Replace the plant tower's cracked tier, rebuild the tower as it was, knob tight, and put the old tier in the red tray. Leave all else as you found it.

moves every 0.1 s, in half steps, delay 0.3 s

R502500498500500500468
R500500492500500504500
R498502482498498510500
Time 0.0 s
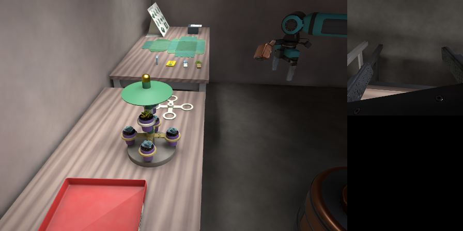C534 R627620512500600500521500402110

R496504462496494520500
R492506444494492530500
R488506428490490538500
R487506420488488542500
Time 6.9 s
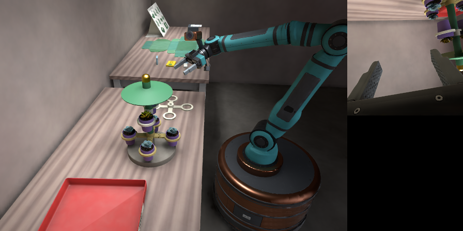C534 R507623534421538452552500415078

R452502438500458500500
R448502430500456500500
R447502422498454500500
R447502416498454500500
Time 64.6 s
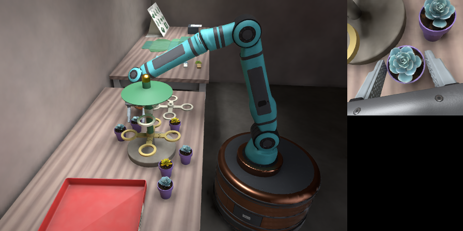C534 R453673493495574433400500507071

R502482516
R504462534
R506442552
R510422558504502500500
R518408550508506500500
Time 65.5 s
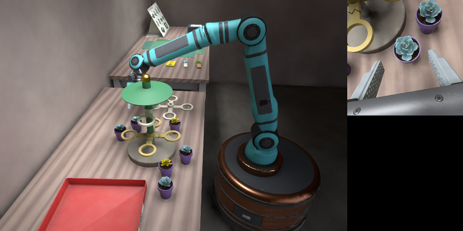C534 R455658503494576435400500509071

R574404464530514494497
R580408465526514494500
R586412467524514494497
R590414469524512496500
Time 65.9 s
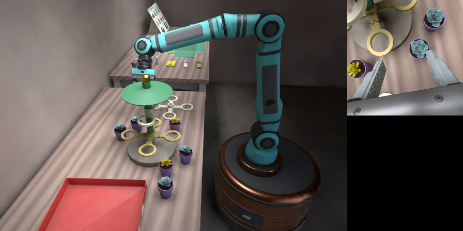C534 R464640500491586450402500518062

R588412465524512494497
R582410461522512494500
R566408450522512492497
R548406438524514492500
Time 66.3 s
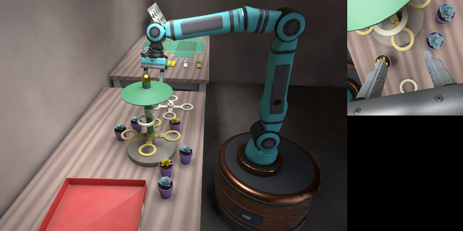C534 R478624494490593465403499526056

R520408426524512490500
R493414418522512490500
R467424414520510490500
R451430412518510492500
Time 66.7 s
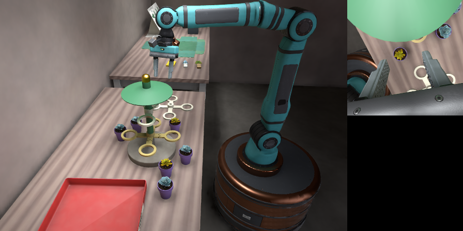C534 R489607485492598480406499534053

R443440412516510492497
R443450416514510492497
R450466430510508494500
R462486450508504496500
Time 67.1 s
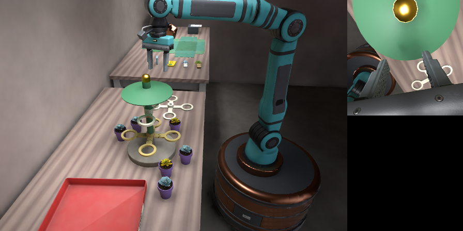C534 R484593470496600493409499540053

R478498472504502498500
R490504486
hold
hold
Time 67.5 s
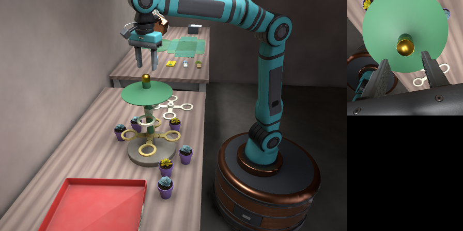C534 R475588459499600500410499545050

hold
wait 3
R502502502
hold
hold
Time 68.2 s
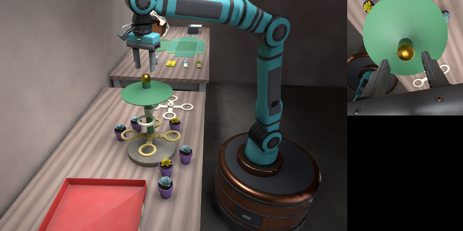C534 R474588458500600500411500545050

R502500502
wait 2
R502514502
R502530500
R502546500
R502552500
R502542502
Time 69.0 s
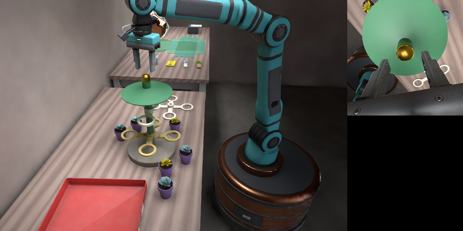C534 R474589458500600500411500545050

R502528502
R502514502
hold
hold
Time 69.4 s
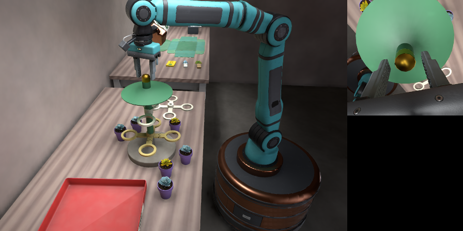C534 R474597458500600500411500545050

R502500500500498500460
R502500500500498500460
R502500500500500500460
hold
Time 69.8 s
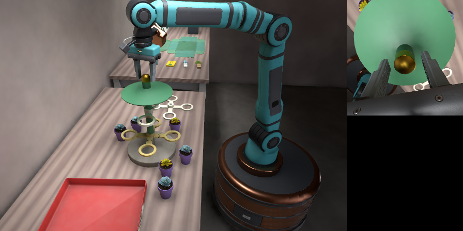C534 R474598458500600500411500545049

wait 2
R502512500
R502524500500498500500
R502526500500494500500
R502526500500482500500
R502526502500450500500
R502526500500420498500
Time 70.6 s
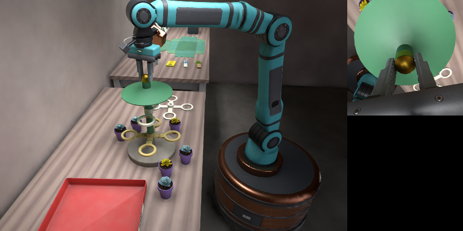C534 R474598458500600500410500544030

R502526500500430498500
R502526500502460500500
hold
hold
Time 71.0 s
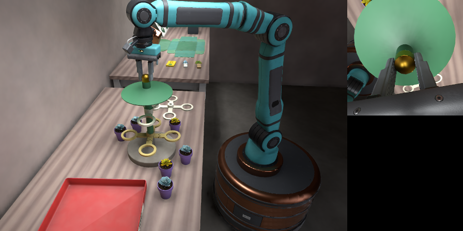C534 R474598458499600500402500522030

hold
R502526500500452498500
R502526500500406498500
R502526500500370498500
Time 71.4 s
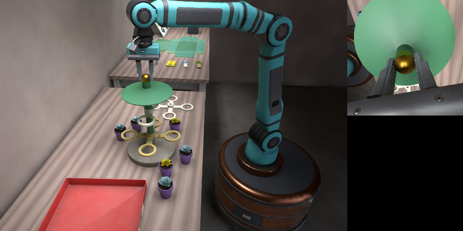C534 R474598458499600500400499504030

R502526500500364500500
R502524500500362500500
R502524500500364500500
R502522500500364500500
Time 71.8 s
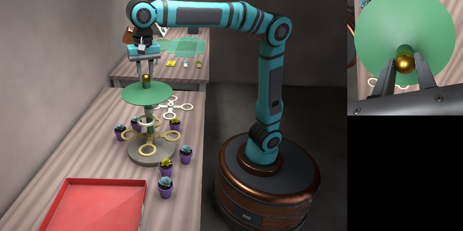C534 R474598458500600500407500462030

R502520500500366500500
R502520502500366500500
R502518502500366500500
R502516502500366500500
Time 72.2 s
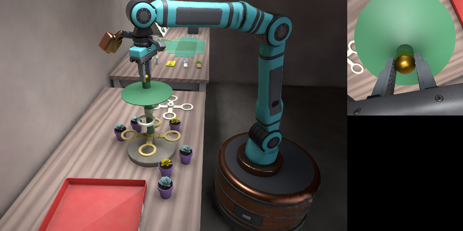C534 R474598458500600500464500407030

R502516502500366500500
R502514502500364500500
R502512502500364500500
R502512502500364500500
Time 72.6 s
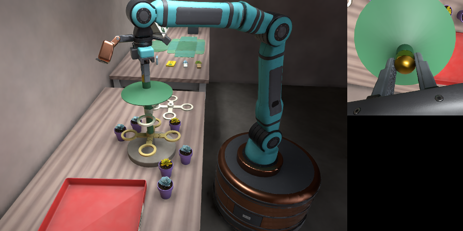C534 R474598458500600500543500410030

R502510502502366500500
R502508502502366500500
R502508502500366500500
R502506502500366500500
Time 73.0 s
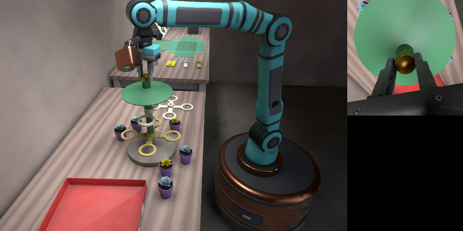C534 R474598458500600499595500469030

R502504502500366500500
R502504502500366500500
R502502502500366500500
R502502502500366500500
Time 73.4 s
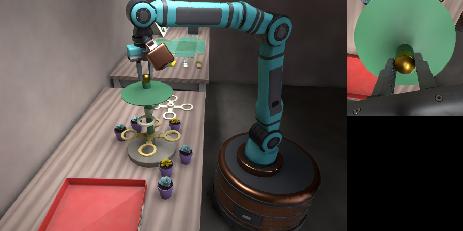C534 R474598458500600500588500547030

R502500502500372500500
R502500502500410500500
hold
R502500502500488500500
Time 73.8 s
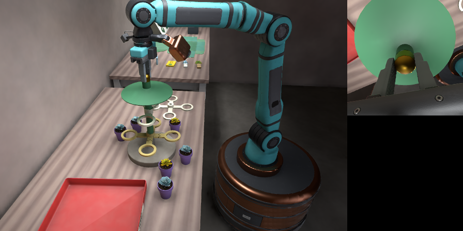C534 R474598458500600500527500596030

hold
hold
R502500502500500500512
hold
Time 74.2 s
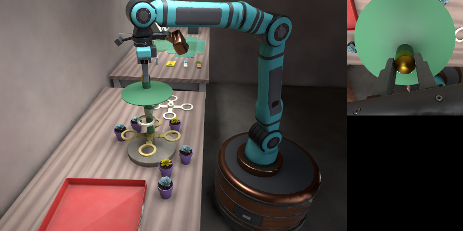C534 R474598458500600500488500599030

hold
hold
R502500500500508500500
R502500500500546500500
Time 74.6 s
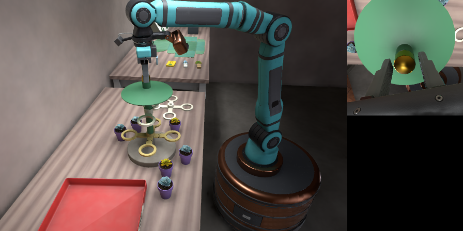C534 R474598458500600500488500599042

R502500500500590500500
R502502500500624500500
R502502500500636500500
R502502502500638500500
R502500502500638502500
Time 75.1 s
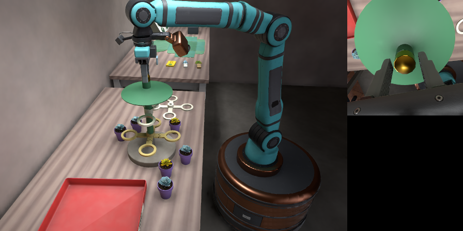C534 R474598458500600500511500599042

R502500502500638502500
R502500500500638502500
R502500500498638500500
R502500500498638500500
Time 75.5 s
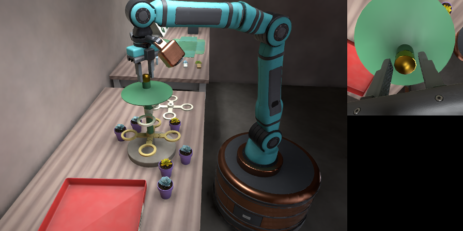C534 R474598458501600500580499560042

R502500502500638502500
R502500502500636502500
R502502500500636502500
R502500500500638500500
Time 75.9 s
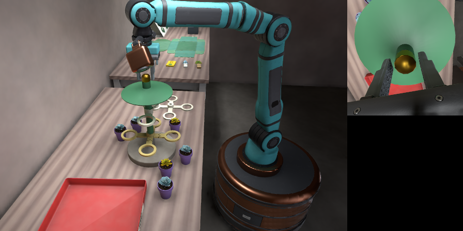C534 R474598458501600500598499480042

R502500500500638500500
R502500502500638500500
R504502502500636502500
R504502500502638500500
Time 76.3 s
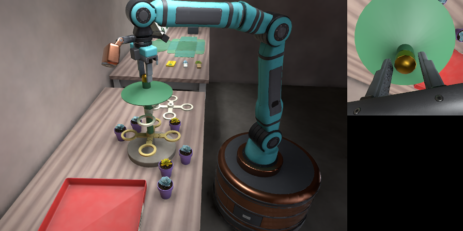C534 R474598458500600500551500414042

R502500500502638500500
R502500500502638500500
R502500502500638500500
R502500500500636500500
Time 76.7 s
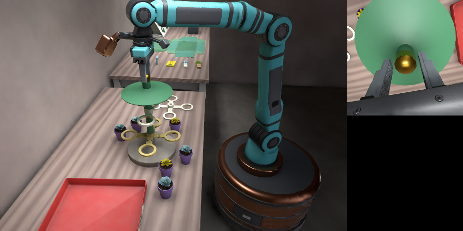C534 R474598458500600499471499404042

R502500500500638500500
R502500500502636500500
R502500502502638500500
R502500502500638500500
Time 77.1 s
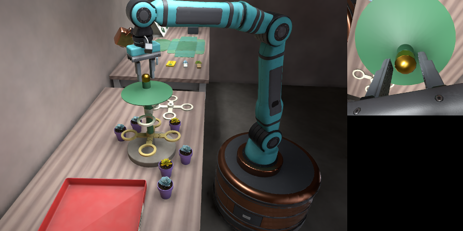C534 R474598458500600499409500458042

R502502502500638500500
R502502500500630500500
R502500500500590498500
R502500500500546498500
